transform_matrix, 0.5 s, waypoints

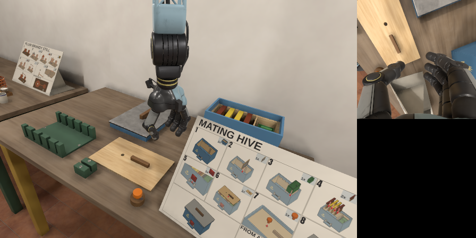R 508 -400 160, 18 -3 -98, 70 -70 15, 49, tips 0 -42 177, 30 31 178, 0 31 178, -30 31 178. Base. Camera -41 -458 514, 87 3 -49, 10 -99 11
matrix: 0.696 0.695 0.180 0.508 0.710 -0.703 -0.029 -0.400 0.107 0.149 -0.983 0.160; gripper: 0.049; thumb: 0.000 -0.042 0.177; index: 0.030 0.031 0.178; middle: 0.000 0.031 0.178; ring: -0.030 0.031 0.178
base: 0.000 0.000 0.000

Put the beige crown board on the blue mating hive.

matrix: 0.373 0.927 0.043 0.488 0.928 -0.373 -0.017 -0.318 0.001 0.046 -0.999 0.078; gripper: 0.038; thumb: 0.000 -0.032 0.176; index: 0.030 0.029 0.178; middle: 0.000 0.029 0.178; ring: -0.030 0.029 0.178
